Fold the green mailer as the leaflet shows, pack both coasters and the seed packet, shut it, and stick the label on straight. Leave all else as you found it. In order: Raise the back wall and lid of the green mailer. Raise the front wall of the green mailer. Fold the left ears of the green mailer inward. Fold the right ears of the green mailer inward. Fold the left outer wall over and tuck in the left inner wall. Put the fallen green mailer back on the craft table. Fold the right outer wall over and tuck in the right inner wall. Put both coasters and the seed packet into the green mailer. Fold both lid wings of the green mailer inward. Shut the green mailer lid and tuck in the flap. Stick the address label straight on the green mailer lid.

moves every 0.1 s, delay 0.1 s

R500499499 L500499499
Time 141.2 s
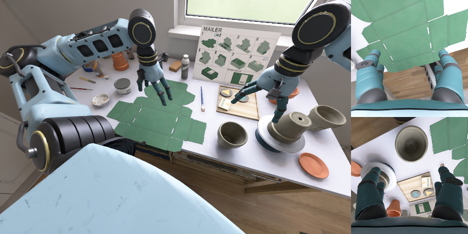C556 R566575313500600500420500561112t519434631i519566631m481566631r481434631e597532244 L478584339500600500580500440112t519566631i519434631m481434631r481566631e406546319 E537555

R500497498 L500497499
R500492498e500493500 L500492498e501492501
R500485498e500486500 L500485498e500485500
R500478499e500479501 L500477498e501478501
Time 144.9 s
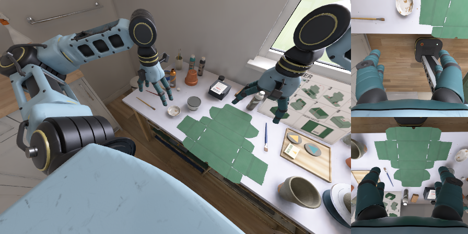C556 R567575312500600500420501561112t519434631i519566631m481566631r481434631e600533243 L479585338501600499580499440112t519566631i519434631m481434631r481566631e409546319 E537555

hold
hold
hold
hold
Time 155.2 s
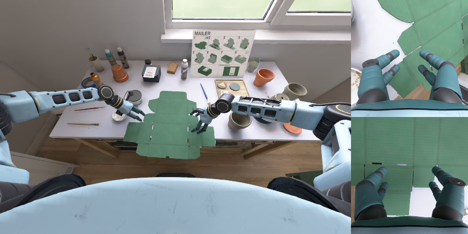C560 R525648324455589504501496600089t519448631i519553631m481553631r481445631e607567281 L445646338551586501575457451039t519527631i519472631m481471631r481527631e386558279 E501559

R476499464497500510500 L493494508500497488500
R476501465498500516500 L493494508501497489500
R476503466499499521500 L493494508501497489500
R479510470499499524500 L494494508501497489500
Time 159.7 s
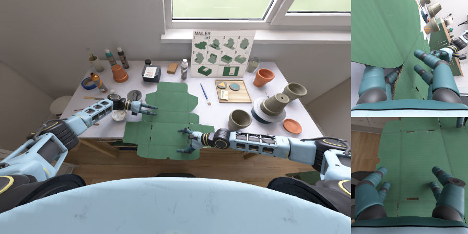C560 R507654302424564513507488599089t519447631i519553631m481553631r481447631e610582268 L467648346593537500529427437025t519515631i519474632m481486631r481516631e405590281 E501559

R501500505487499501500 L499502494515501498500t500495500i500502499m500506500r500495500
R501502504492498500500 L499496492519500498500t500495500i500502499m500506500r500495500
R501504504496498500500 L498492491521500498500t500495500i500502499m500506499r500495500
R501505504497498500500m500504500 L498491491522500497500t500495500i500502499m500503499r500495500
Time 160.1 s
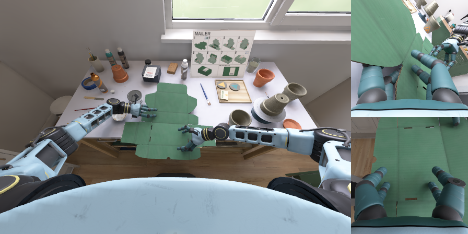C560 R508653304423564505505498600089t519447631i519553631m481549631r481447631e609580271 L467648344594533507527442423022t519509631i519470632m481491632r481511631e401593275 E501559

R501506505498498500500 L498492491522502497500t500495500i500502499m500501499r500500499
R501506505498498500500m500508500 L498493491522504497500t500495497i500512497m500511495r500491495
R501506506498498500500m500510500 L497494491521505496500t500489493i500526492m500524487r500478488
R503505505m500513499 L497495491520506496500t500482488i500538484m500535477r500467479
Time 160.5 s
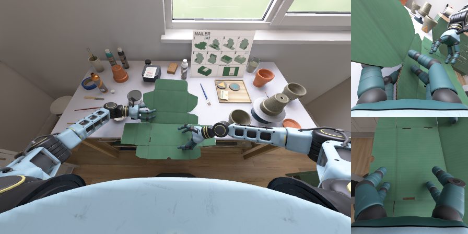C560 R508654306423564503503498600089t519447631i519553631m481544632r481447631e608581272 L466645342596527512522464409010t519501628i519475630m481493631r481510630e398594270 E501559

R513497502497499498500m500515499 L498497492516506497500t500483489i500537482m500535474r500465476
R525489499497500496500m500514498 L499498493513505498500t500489493i500529485
R536488502498500494500m500511498 L500500493511504499500t500490493i500528485m500533474r500465475
R541493507499500492500m500503499 L501501491510504499500
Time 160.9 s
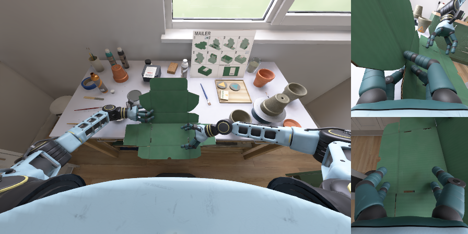C560 R516651306426567501502500600089t519447631i519553631m481559631r481447631e612577268 L466644338597521511515480403000t519496625i519483629m481496630r481509630e398596266 E501559

R544498512500500490500m500496500 L500501492510504499500
R545500515500500489500m500493501 L499502493510504500500t500491494e501500501
R545501515500500488500 L499503493510504500500e500500501
R543503515500500489500 L500503493510504500500
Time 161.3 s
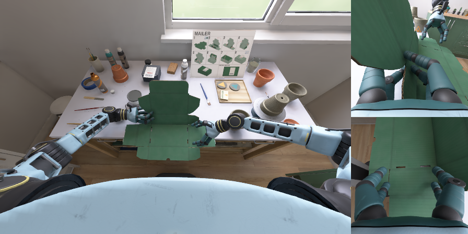C560 R532651311435576501502500600089t519447631i519553631m481555631r481447631e616571265 L465644336598519509510491401000t519496624i519483629m481496630r481509630e398596266 E501559

R536511512500500491500 L500503492510503500500
R527519509500500493500e498500504 L500502492511503500500
R515517504 L500502490516505500500
R507509502 L500502489519507500500
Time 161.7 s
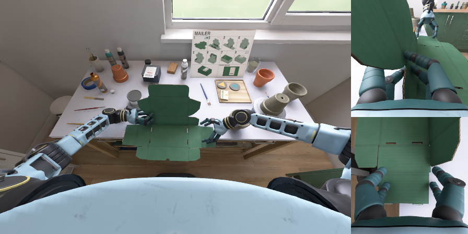C560 R542655315442581501502500600089t519447631i519553631m481554631r481446631e617570265 L465644334598516507507505400000t519496624i519483629m481496630r481509630e399597265 E501559

L500504490515506500500
R503505499501499499500 L500504495
Rm500499500 L500503498503502501500
Rr500503501 L500503499
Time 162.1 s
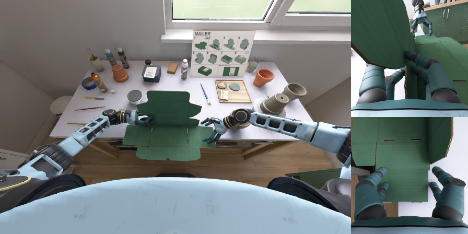C560 R543655316442582500503502600089t519447631i519553631m481554631r481445631e617570266 L466645332599514505502518402000t519496625i519483628m481496630r481509630e400598265 E501559

hold
Rr500504501 L500503498502501502500
Rm500499500 L500504495509503502500
L500505490518505502500
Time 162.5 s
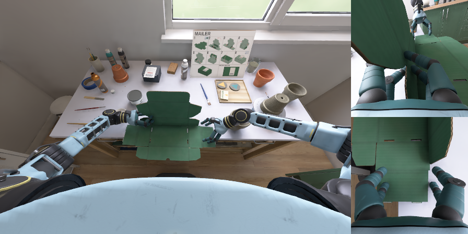C560 R543655316442582500503502600089t519447631i519553631m481554631r481445631e617570266 L466645332599514504501522402000t519496625i519483628m481496630r481510630e400598265 E501559

Rr500505501 L500507487524507503500
L500509486526507505500
Rm500498500 L500511488526507507500
L501513489525508509500e494497496
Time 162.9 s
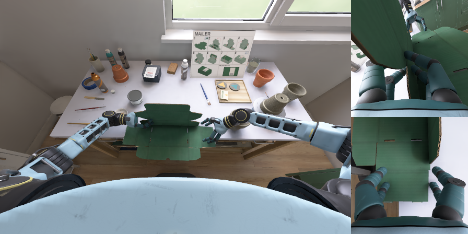C560 R543655316442582500503502600089t519447631i519553631m481553631r481447631e617570267 L466645328599515500493550414000t519496625i519483628m481496630r481510630e399599263 E501559

R502506500m500499500r500504501 L501515491523509511500
L501516493522510513500
L501518495522509515500
Rm500501500r500503502 L501517496521508514500
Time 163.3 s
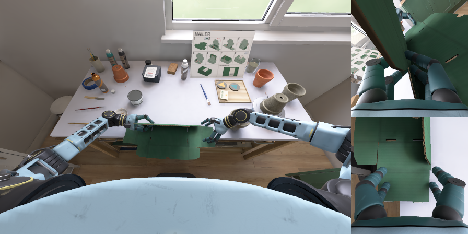C560 R543655316443582500503502600089t519447631i519553631m481552631r481447631e617571268 L466648324596526495477572434000t520497625i519484627m481494631r481507630e397598262 E501559

L501513497514505511500
L500508500505501506500
L500502504491496500500t499487492i500525488r500469476
L500497508479491494500
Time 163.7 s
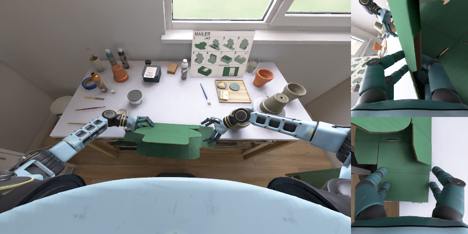C560 R543655316443582499503502600089t519447631i519553631m481553631r481447631e617570267 L466650322595532494471577443000t520499626i519486627m481493631r481506630e396597261 E501559

L500495511473488490500
Rr500504501 L499494512471487490500
L499494514469488492500e505501507
R501503499503498500500t500505500i500494500m500495500r500507500 L499494514469491495500
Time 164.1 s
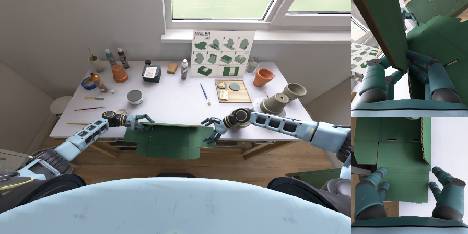C560 R543655316443582500503502600089t519447631i519553631m481552631r481446631e616570267 L466647326598517499490555417000t520499626i519486628m481493631r481506630e399599262 E501559

R499487499505496499500t500509500i500490500r500512500 L499496512475493498500
R495470500508491498500t500504500i500495500m500494500r500511500 L499498508483495499500
R487468500513483496500t500504500i500496500m500494500r500505500 L499499504489497500500i500526486r500469477
R480480500517475494500t500501500m500498500 L498499502491498500500
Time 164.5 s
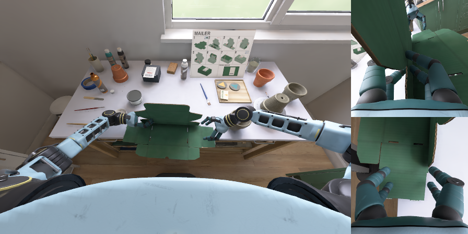C560 R541648315445583501493494600076t519454631i519546631m481547631r481456631e617567265 L465645329599515502497534406000t519498625i519485628m481493631r481506630e398598263 E501559

R477492500520470493500t500507500i500490500m500490501r500508500 L499499503492498500500
R476496501521469493500t500502500i500498500m500497500r500502500 L500499504492497500500
R476497501521469492500t500506500i500491500m500489500r500510500 L500498503492497500500
R474496501521469493500t500499500i500502500m500505500r500498500e487501520 L502498502493498500500
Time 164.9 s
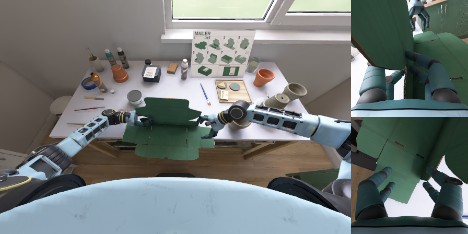C560 R534646316453588503456473586066t519458631i519540631m481530630r481460631e615568269 L464645331599516504500524403000t519498625i519485628m481493631r481506629e398598263 E501559

R471496500522468493500m500515501e485501522 L505499502493498499500
R475498500521468492500 L502500503493497500500
R476497500521468492500 L501500503493497500500
R477497501521469492500m500503500 L501499503493497500500
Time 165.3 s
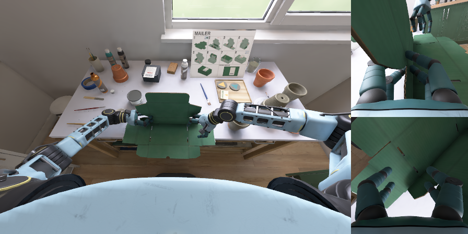C560 R524645317459591509424460552069t519457631i519542631m481544631r481458631e610568277 L465644332599516505503515401000t519498625i519485628m481493631r481506630e398598264 E501559

R477497500521469492500m500499500 L500499503493497500500
R476497501521470492500m500499500 L500499503492497501500
R473498503519473489500 L500499504492498501500
R469502505515478485500 L500499504493498500500
